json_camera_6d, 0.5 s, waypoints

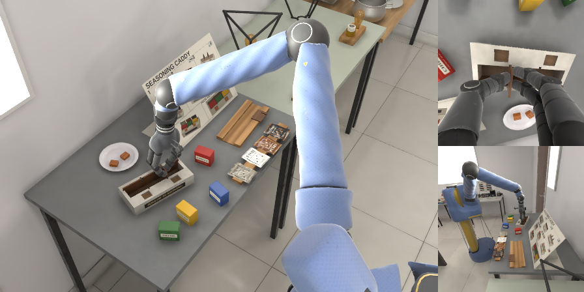R -193 78 1655, -10 74 66, -76 38 -53, 0, tips 0 -12 176, 15 12 177, -15 10 178. Base. Camera 1333, 0 -69 -72
{"arm": {"position": [-0.193, 0.078, 1.655], "rotation": [0.646, 0.553, -0.527, -0.758, 0.376, -0.534], "gripper": 0.000, "thumb": [0.000, -0.012, 0.176], "index": [0.015, 0.012, 0.177], "middle": [-0.015, 0.010, 0.178]}, "base": [0.000, 0.000, 0.000]}

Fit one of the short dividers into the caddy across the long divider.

{"arm": {"position": [-0.193, 0.090, 1.667], "rotation": [0.646, 0.553, -0.527, -0.758, 0.376, -0.534], "gripper": 0.000, "thumb": [0.000, 0.000, 0.171], "index": [0.015, 0.004, 0.175], "middle": [-0.015, 0.002, 0.174]}, "base": [0.000, 0.001, 0.000]}
